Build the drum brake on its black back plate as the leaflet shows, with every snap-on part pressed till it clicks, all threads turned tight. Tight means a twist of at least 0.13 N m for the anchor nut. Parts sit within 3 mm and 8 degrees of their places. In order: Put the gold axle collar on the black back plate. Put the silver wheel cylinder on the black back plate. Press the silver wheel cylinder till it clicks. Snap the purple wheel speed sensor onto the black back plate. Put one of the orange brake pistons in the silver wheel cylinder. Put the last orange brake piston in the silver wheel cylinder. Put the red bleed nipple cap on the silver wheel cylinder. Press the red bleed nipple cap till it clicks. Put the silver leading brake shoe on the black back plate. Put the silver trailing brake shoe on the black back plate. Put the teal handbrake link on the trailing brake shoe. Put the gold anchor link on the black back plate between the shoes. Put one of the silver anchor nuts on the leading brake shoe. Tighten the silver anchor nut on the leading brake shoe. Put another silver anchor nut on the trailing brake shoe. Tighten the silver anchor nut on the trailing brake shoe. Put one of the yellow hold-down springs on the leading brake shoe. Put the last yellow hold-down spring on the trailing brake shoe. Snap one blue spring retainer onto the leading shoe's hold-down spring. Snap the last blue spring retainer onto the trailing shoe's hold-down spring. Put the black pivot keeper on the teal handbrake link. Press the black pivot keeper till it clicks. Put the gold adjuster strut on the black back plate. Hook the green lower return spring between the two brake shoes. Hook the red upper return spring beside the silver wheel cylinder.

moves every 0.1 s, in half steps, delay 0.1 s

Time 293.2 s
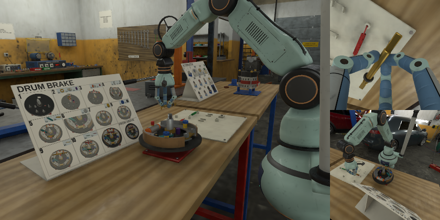C515 R498561511503600502413501550005t500482647i506504644m496504645e555458458

R489474395502500494500
R489478395499500494500
R487480393499500494500
R489482395501500496500
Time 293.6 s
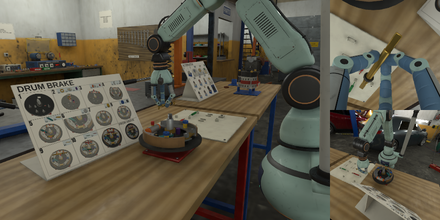C515 R496556488507600503414504550005t500482647i506504644m496504645e557451445

R490484393501500496500
R490488393499500494500
R489496395499500494500
R489510400499500494500
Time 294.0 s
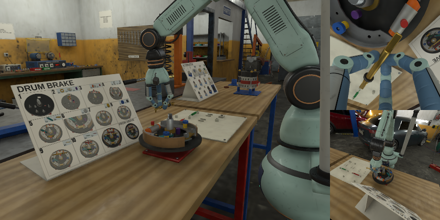C515 R494553464510599505414506550004t500482647i506504644m496504645e558447436

R490524411501500496500
R493540442
R498550477
R501552496
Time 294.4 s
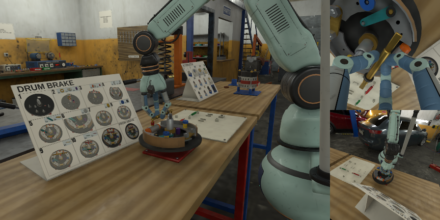C515 R493560448513599506414508550004t500482647i506504644m496504645e554449432

R500542500
R500524500
hold
hold
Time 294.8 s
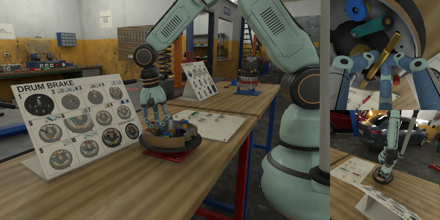C515 R493567448513599506414508550004t500482647i506504644m496504645e551451433

hold
R499500502498500496500
R499502502495500493500
R497502503495500493500
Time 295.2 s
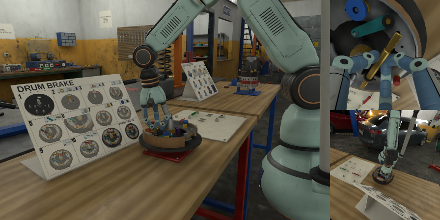C515 R493567448515599504414511550004t500482647i506504644m496504645e550452433

R497502503497502495500
R499510502498502496500
R502516501
R502518501
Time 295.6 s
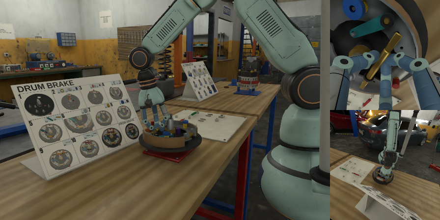C515 R493569448518598502415515551004t500482647i506504644m496504645e548454434

R500516500
hold
hold
Rt500517492i485491489m517489487
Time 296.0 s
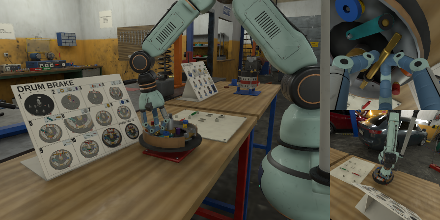C515 R493571448518598502415515551004t500482647i506504644m496504645e547455434

R501500498t500506498i494497497m506496497
R503500500t500499500i501500500m499500500
R503498500t500498500i502501500m498501500
hold
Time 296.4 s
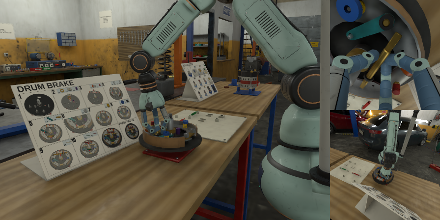C515 R493571448518598502415515551009t500480647i507505644m494506646e547454434

R503498500
R503496500t500500499
R503492500i500499500
R503478500m501499499
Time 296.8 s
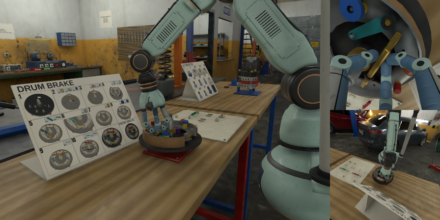C515 R494570448518598502415515551010t500480646i508506644m493506646e548454434

R500460500m501498499
R500444500
R502438504t500498501i507503501m490505501
R508440525t500499500i508504501m489505501
